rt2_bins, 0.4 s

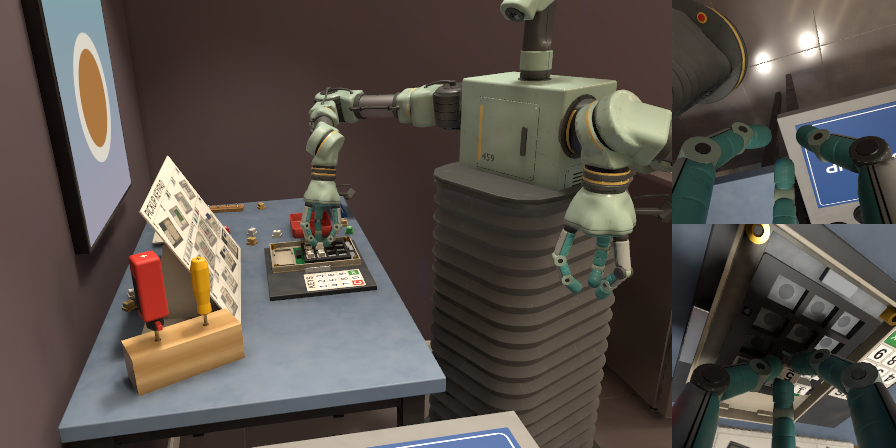R 402 -301 912, 21 14 -97, 40 89 21, 10, tips 0 -10 145, 14 7 146, -11 6 145. L 342 382 1049, 0 0 -100, 17 99 0, 25, tips 0 20 147, 18 -10 147, -18 -10 147. Base. Camera 1069 822 1446, -50 -79 -35, -83 55 -4

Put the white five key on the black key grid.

0 127 127 126 126 128 128 254 128 128 128 129 128 129 128 128 129 128 128 128 128 128 128 210 128 128 128 128 128 128 128 128 128 128 128 128
